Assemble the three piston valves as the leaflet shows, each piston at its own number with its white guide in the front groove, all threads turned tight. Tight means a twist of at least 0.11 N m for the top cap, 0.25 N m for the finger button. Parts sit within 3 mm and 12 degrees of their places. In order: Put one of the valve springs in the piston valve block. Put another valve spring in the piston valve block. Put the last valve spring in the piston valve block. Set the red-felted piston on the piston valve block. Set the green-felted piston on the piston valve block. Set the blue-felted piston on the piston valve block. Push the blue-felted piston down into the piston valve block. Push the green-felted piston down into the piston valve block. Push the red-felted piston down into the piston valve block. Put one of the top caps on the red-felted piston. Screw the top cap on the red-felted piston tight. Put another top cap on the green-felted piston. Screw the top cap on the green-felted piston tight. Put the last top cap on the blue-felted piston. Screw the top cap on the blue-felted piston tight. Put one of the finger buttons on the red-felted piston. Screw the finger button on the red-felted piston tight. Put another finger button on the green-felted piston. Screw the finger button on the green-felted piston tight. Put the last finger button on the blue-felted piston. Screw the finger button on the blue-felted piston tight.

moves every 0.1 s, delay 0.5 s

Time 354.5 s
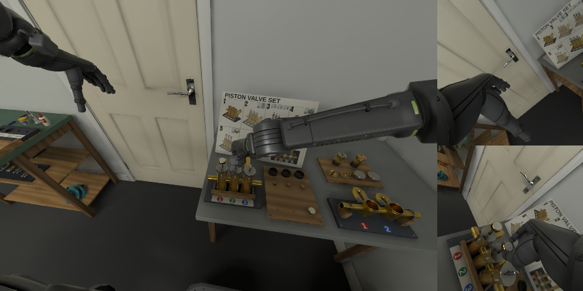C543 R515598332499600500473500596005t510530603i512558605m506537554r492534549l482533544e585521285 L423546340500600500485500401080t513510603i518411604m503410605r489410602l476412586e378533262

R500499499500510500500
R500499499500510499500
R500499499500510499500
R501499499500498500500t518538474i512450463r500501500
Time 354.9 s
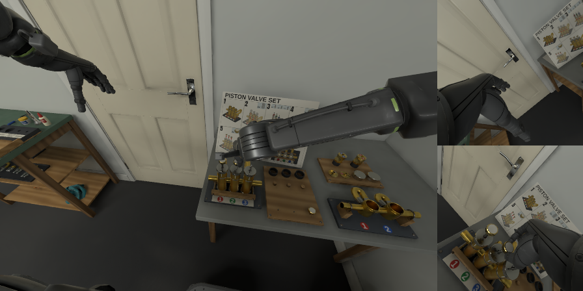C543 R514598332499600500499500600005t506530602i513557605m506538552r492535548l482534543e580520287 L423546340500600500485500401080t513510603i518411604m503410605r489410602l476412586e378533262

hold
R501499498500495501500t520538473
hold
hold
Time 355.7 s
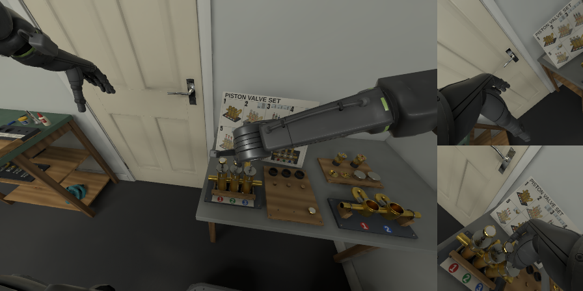C543 R514598332499600501508499600005t506530602i514557605m506538552r491536547l482535542e578521288 L423545340500600500485500401080t513510603i518411604m503410605r489410602l476412586e378533262

R497498499i514452466
Rt515537474
Rt508534474i511456468
Rt506521483i510460469
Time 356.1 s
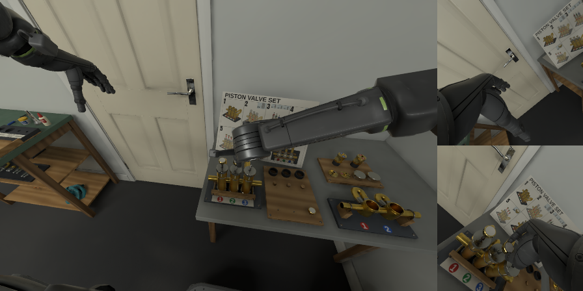C543 R514598332500600500511500599004t507530602i513556604m506538552r491536547l482535542e577520288 L423546340500600500485500401080t513510603i518411604m503410605r489410602l476412586e378533262

hold
hold
hold
hold
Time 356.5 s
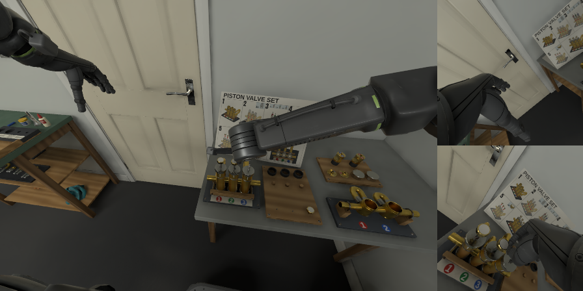C543 R515598332500600500519500598000t512545596i514548603m506538552r491536547l482535542e574520289 L423545340500600500485500401080t513510603i518411604m503410605r489410602l476412586e376533262

R497499499500500500500
hold
hold
Ri510459468
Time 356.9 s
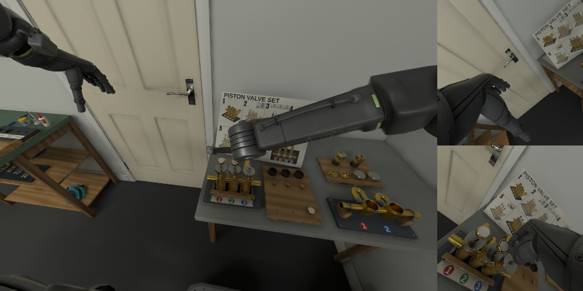C543 R515598332500600500520500598000t510546596i513549603m506538552r491536547l482535542e574520288 L423545339500600500485500401080t513510603i518411604m503410605r489410602l476412586e376533262

R499499499500500500500t508521483
hold
hold
Rt509522482i510461469
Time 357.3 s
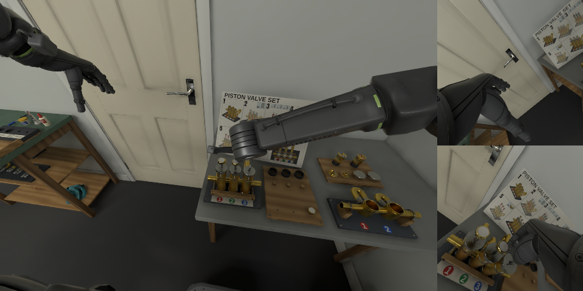C543 R516598332501600500520500598000t510546596i514548603m506538552r491536547l482535542e576520288 L423545339500600500485500401080t513510603i518411604m503410605r489410602l476412586e377533262

Rt509521482
Ri510464470
Rt509519483i510465471
R495499496t509517484i510466473
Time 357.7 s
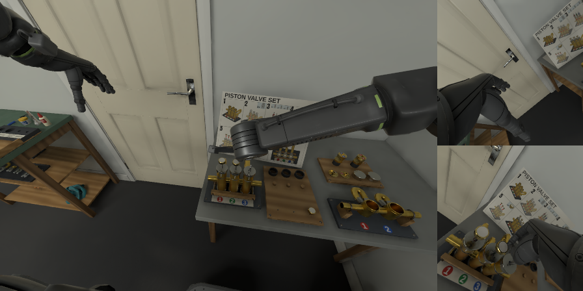C543 R517598333501600500521500598000t509546596i514546603m506538552r491536547l482535542e576520288 L423545339500600500485500401080t513510603i518411604m503410605r489410602l476412586e377533262

R492499495500499500500t506505494i506478487m500500502r500500501l500500502
R489498494500498501500t503480505i502504503m500500505r500499503l500499503
R488498494t503465507i500523506m500499509r500498504l500499505
Rt503466507i501526505m500499505l500499503
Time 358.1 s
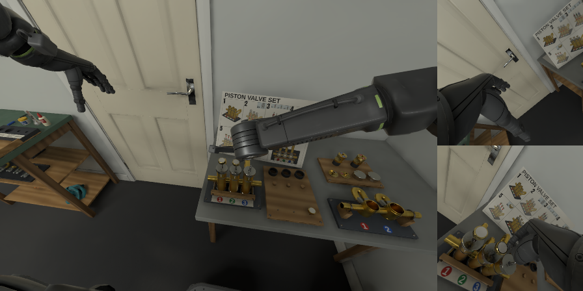C543 R517598333501600500521500598000t508548594i514543602m505538552r491536547l482535542e576520288 L423545339500600500485500401080t513510603i518411604m503410605r489410602l476412586e377533261

Rt505467507i500521501m500500505
Rt505481504i499506499m500500503r500500502l500500501
Rt502496502i499498499
Rt500503501i499498498l501500501
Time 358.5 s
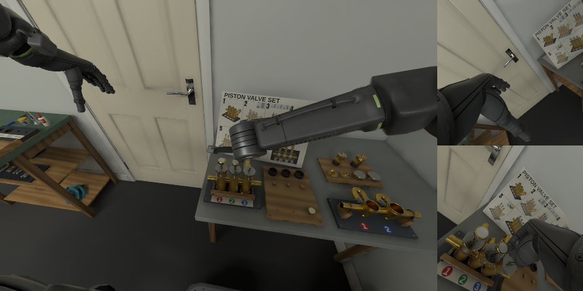C543 R515597332500600500520500598000t507539595i515552606m506538557r491535550l482534545e575520288 L423545339500600500485500401080t513510603i518411604m503410605r489410602l476412586e377533261

Rr500500502l501500501
Rt500504500l500500501
Ri499501499r500500502l500500501
Rl500500501
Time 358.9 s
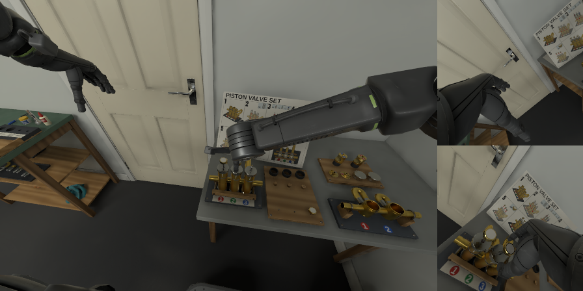C543 R514598332500600500519500598032t512507603i514566608m505537562r491534552l481534547e576521289 L424546340500600500485500401080t513510603i518411604m503410605r489410602l476412586e378533262

Rt500501501i499499499
hold
R502497499
R501494499
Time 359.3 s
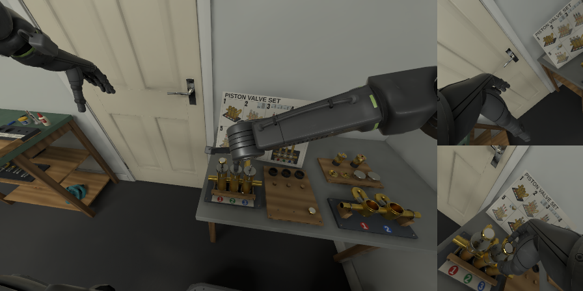C543 R514598332500600500519500598027t512512603i513567606m505537562r491534554l481534549e576521289 L423546340500600500485500401080t513510603i518411604m503410605r489410602l476412586e378533262

R501490499
R501487501
R505490513
R508494523
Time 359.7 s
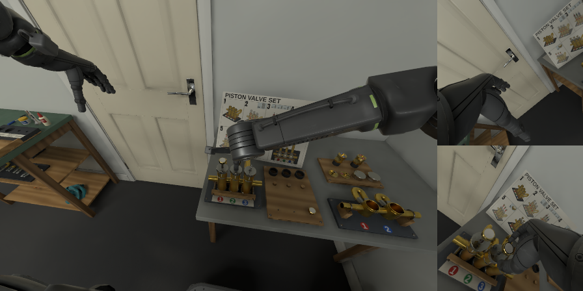C543 R514598332500600500519500598026t512513604i512565605m505537562r491534555l482534549e576520289 L424546340500600500485500401080t513510603i518411604m503410605r489410602l476412586e378533262

R507500521
R505504512
R502505503
R501504499
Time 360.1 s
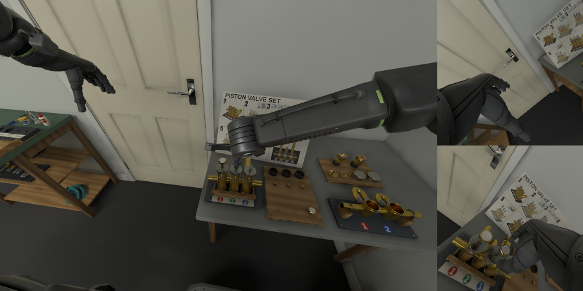C543 R514594333500600500519500598026t512513604i512566605m505537562r491534555l482534549e577519288 L423546340500600500485500401080t513510603i518411604m503410605r489410602l476412586e378533262

R501504498
hold
R501504499t501500501
Re496499501
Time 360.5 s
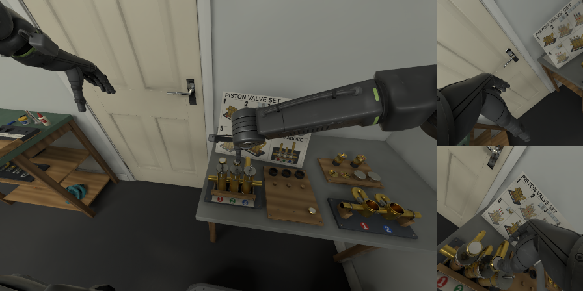C543 R516595339500600499519501598026t512512604i512566605m505537562r491534555l482534549e577521289 L423546340500600500485500401080t513510603i518411604m503410605r489410602l476412586e378533262

hold
Rt501501500
Ri500499500l501499501
R501500499t501502500i501498500r500499500
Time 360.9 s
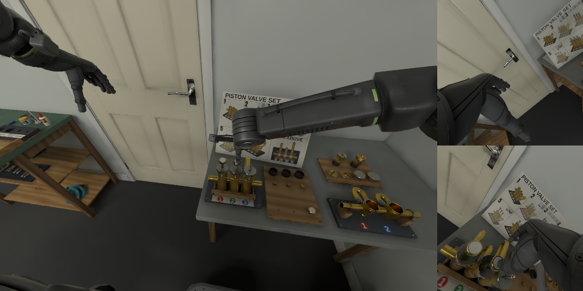C543 R516595339500600499519501598026t512513604i512566605m505537562r491534555l482534549e577522289 L424546340500600500485500401080t513510603i518411604m503410605r489410602l476412586e378533263

R501493499t502516497i502484497m500500499r500500499l501500499
R501483499501495500500t503534489i504467488m500500497r500500497l500500498
R500473498501488500500t506546476i507457475l500500498
R500472496501482500500t499488503i497513503m500500501r500500501l500500501
R500476494501479500500i496522507
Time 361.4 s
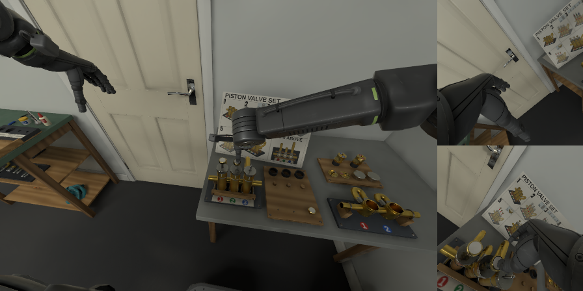C543 R516595339500600499519501598025t512513604i513565605m505537562r491534555l482533550e577521289 L424546340500600500485500401080t513510603i518411604m503410605r489410602l476412586e378533263

R499485489500478500500t502479505i497522506e518497489
R498493483500477500500r500500501e517499490
R497501482500477500500
R498507485500477500500t500499500i499500500
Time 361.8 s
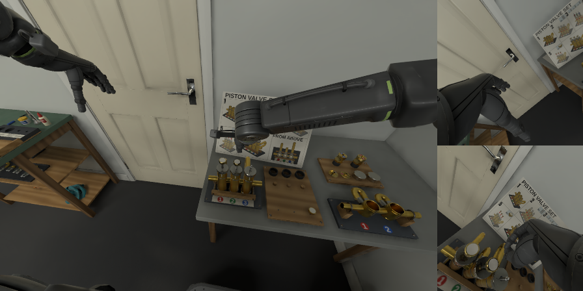C543 R516588339500600500508500600000t511536599i516542599m505537560r492534553l482533548e580518286 L424546340500600500485500401080t513510603i518411604m503410605r489410602l476412586e378533262

R499515490500478500500
R501521495500478501500
R501523498500482501500
R501519499
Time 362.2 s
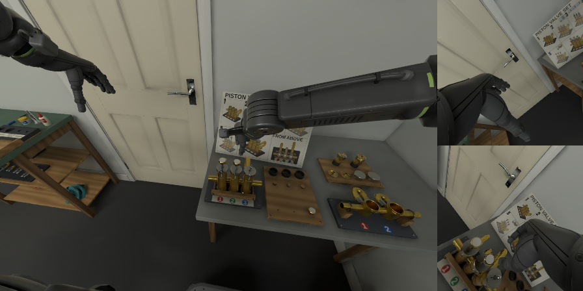C543 R515585335500600500482500598022t513516604i513563605m505537562r492534555l482533550e586518282 L423546340500600500485500401080t513510603i518411604m503410605r489410602l476412586e378533262

R501512499
R500506498500499500500
hold
hold
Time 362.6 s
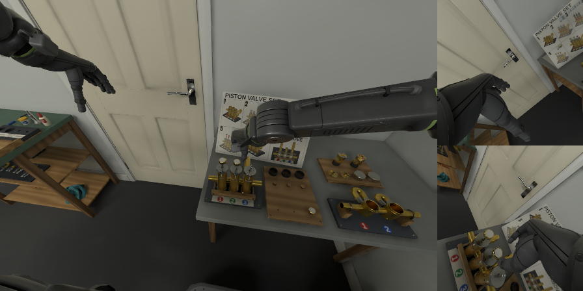C543 R515591332500600500458500591022t512515604i512563605m506537562r492534555l482533550e591523283 L423546340500600500485500401080t513510603i518411604m503410605r489410602l476412586e378533262

hold
Ri500498500
Rt500501500i500499500
R501500499
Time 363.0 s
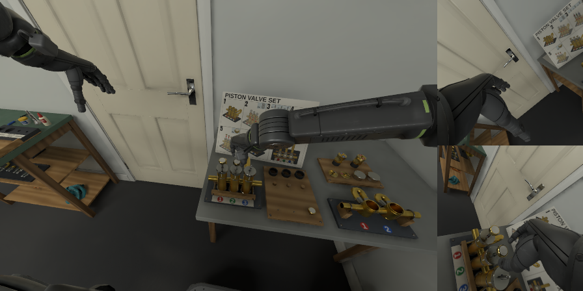C543 R514594332500600500454500589022t512515604i512563605m506537562r492534555l482533550e592525284 L423546340500600500485500401080t513510603i518411604m503410605r489410602l476412586e378533262

R501502499
R501505499500499500500
R501509499500495500500e500504502
R501511499500491500500e502505501
R501509499500492500500
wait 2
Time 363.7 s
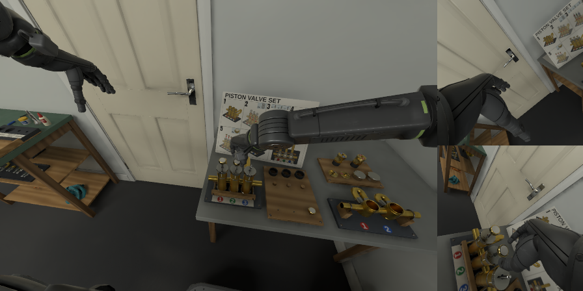C543 R514595332500600500454500589021t512516604i512562605m506537562r492534555l482533550e592526284 L423546340500600500485500401080t513510603i518411604m503410605r489410602l476412586e378533262

hold
R501499499
hold
Rt500503500i500496500
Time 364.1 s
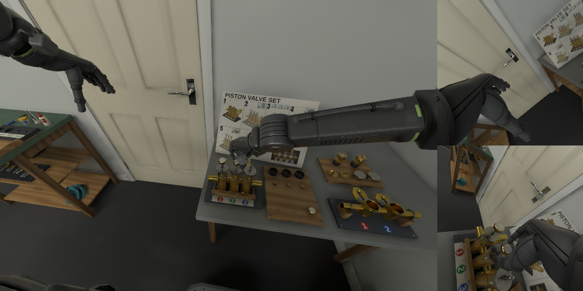C543 R514598332500600500447500585021t512516604i512562605m506537562r492534555l482533550e592527284 L423545340500600500485500401080t513510603i518411604m503410605r489410602l476412586e378533262

Rt500504500i500494500
Rt500504500i500494500
Rt500504500i500494500
Rt500503500i500494500
Rt500503500i500498499
Rt500504500i500499499
Rt501511497i502485495
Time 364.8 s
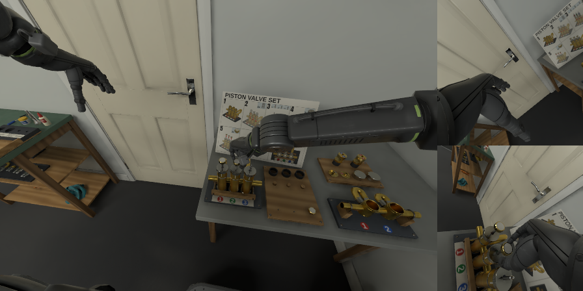C543 R515598333500600500447500585016t513519604i513558606m506537562r492534555l482533550e592527284 L423545340500600500485500401080t513510603i518411604m503410605r489410602l476412586e378533262

Rt503530488i506467485m500499498r500500498l500500498
Rt507543474i511456469m500500497
Rt507545471i511456466m500500497r500500497l501500498
Rt507545470i511455465m500500497l501501498
Rt507543472m500500497r500500498
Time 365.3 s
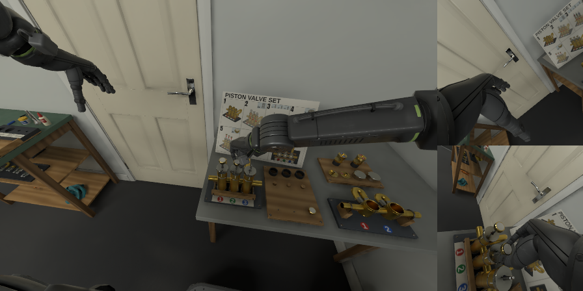C543 R515598333500600500447500585011t513523604i512555605m506537562r492534555l482533550e592527284 L423545340500600500485500401080t513510603i518411604m503410605r489410602l476412586e378533262

R500499498501505500500t507540473i512452464r500500498l500500498
R500499498501510500500t507539474i512451463m500500497r500500498l500500498
R500499498501514500500
R500498497500516500500m500500498r500500498l500500498
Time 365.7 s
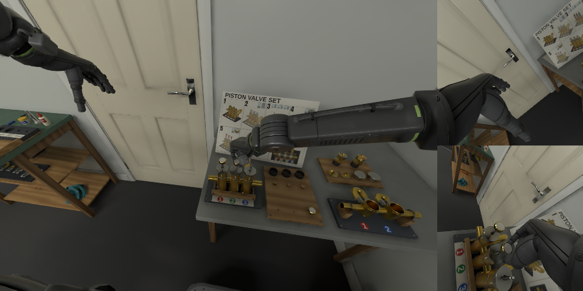C543 R515598332500600500447500585007t513527603i513556605m506537559r492534553l482533547e592527284 L423545340500600500485500401080t513510603i518411604m503410605r489410602l476412586e378533262

R499498498500520500500m500500498r500501498
R499499498500523500500
R500499498500521500500e485496507
R500499498500516500500t511538475m500501499r500501499l500501499
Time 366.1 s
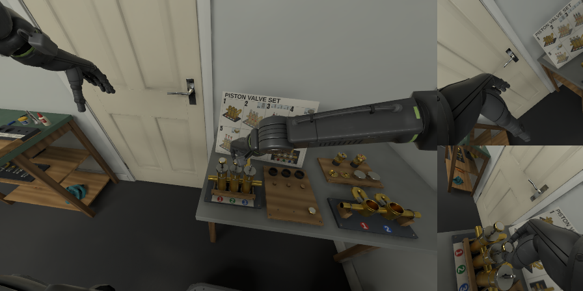C543 R515598332500600500455500589006t511528603i513557605m506537555r492534550l482534545e591527285 L423545340500600500485500401080t513510603i518411604m503410605r489410602l476412586e378533262

R500499499500512500500
R500499499500511500500
R500499499500510500500t515538474i512451464r500501499
R500499499500512500500
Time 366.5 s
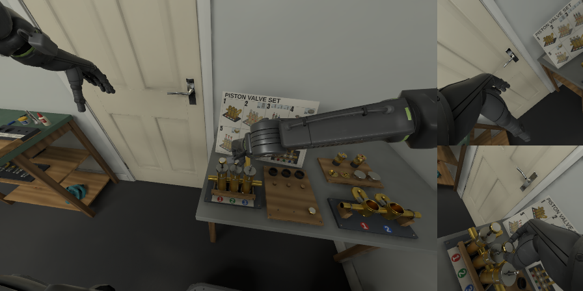C543 R514598332500600500477500597005t508529602i513557605m506537553r492535548l482534544e587526286 L423545340500600500485500401080t513510603i518411604m503410605r489410602l476412586e378533262

R500499499500517500500
R500499499500522500500e480495507
R500499499500521500500
R500499499500498500500t518538474i512452465l500501500
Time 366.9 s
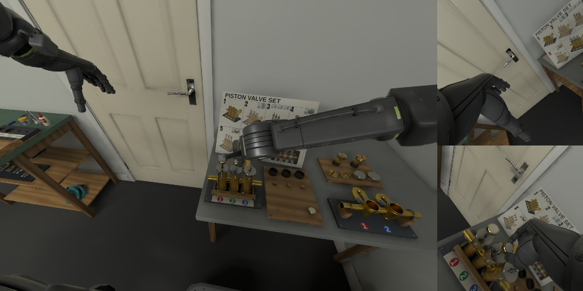C543 R514598332500600500490500600006t506529602i513556605m506538553r492536548l482535543e585526288 L423546340500600500485500401080t513510603i518411604m503410605r489410602l476412586e378533262

hold
R498499499
Rt513535476i513454466
hold
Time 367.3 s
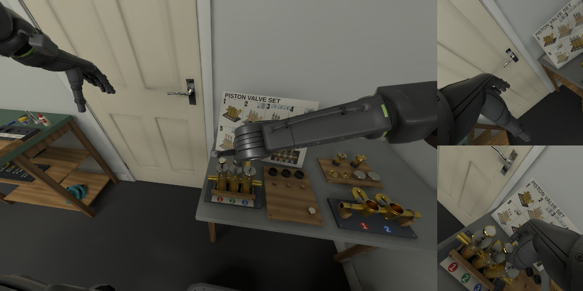C543 R514598332500600501511500599004t506530601i513555604m506538553r492536547l482535543e580525289 L423546340500600500485500401080t513510603i518411604m503410605r489410602l476412586e378533262

R497499499500500500500
hold
hold
hold
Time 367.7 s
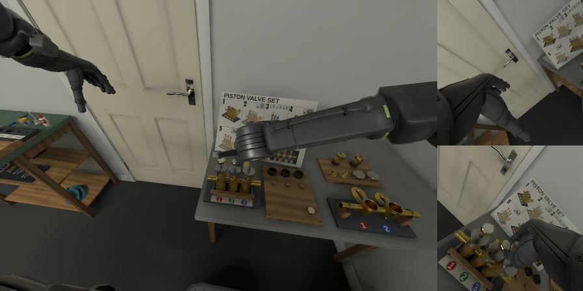C543 R515598332499600501504499600002t511532602i513554604m506538553r492536547l481535543e581525289 L423545340500600500485500401080t513510603i518411604m503410605r489410602l476412586e377533262

R494499499t509531477i511458469
Rt507521484i510460470
hold
Rt508520483
